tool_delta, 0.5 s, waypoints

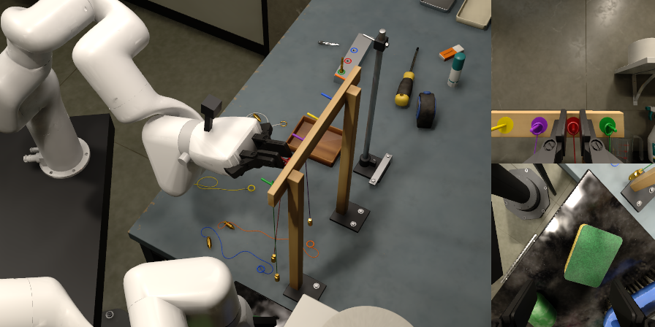R -98 1122 427, 4 100 5, 99 -4 14, 89. L -12 887 651, 79 -39 -48, -52 0 -85, 16. Camera 2092, -5 81 58, 100 6 0

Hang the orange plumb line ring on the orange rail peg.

L500500500500500500517
